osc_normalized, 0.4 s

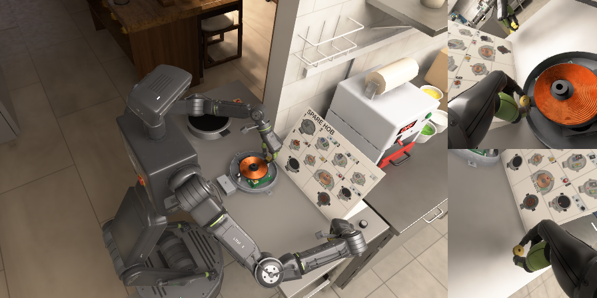R 486 -470 42, 1 0 -100, 66 75 1, 11, tips 16 27 125, 15 62 125, 6 44 65, -10 41 57, -21 40 52. L 500 -42 60, 0 -2 -100, -17 99 -2, 9, tips 15 -30 124, 15 -64 126, 7 -45 63, -11 -43 56, -22 -41 51. Base. Camera -174 -710 1205, 35 54 -76, 85 -52 2

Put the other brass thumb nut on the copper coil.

[-0.197, 0.563, 0.111, -0.001, -0.002, 0.313, 1.00, 0.000, 0.000, 0.000, 0.000, 0.000, 0.000, 0.000, 0.003, -0.010, -0.002, 0.012, -0.011, 0.000, 0.000, 0.000, 0.000, 0.000, 0.000, 0.000, 0.000, 0.000, 1.00, 0.000, 0.000, 0.000, 0.000, 0.000, 0.000, 0.000, 0.000, 0.000, 0.000, 0.000, 0.000, 0.000, 0.000, 0.000, 0.000, 0.000, 0.000]
